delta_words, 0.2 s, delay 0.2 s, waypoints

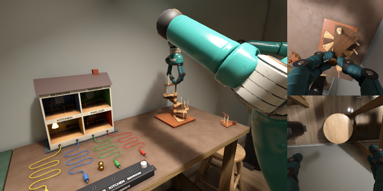R 620 226 1064, 0 100 0, -84 0 -54, 126, tips 0 -75 146, 12 74 147, -12 74 147. L 172 174 856, 5 100 -2, -72 5 70, 6, tips 0 11 145, 12 -11 146, -12 -14 146. Base. Camera 1183, -1 29 96, 100 2 0

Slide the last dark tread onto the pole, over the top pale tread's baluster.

R right 0 tipaway 0 L right 1 down 2 near 1 ccw 3 close 6t500486493i500509496m500514494 B500500500
